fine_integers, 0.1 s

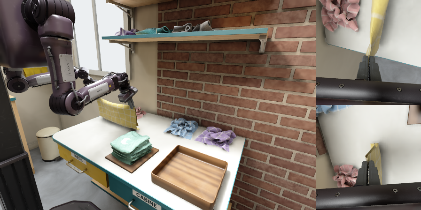R 485 -171 192, 40 0 -92, -92 0 -40, 2. L 488 188 192, 41 0 -91, -91 0 -41, 2. Base. Camera -233 -840 530, 79 52 -32, 55 -83 1
48506,-17056,19231,-19936,19970,-4169,194,48758,18785,19169,-19875,19938,-4202,194,0,0,0

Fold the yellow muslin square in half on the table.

47556,-17032,18653,-19977,20010,-4116,0,47711,18776,18685,-19996,20031,-4153,0,-6,8,2
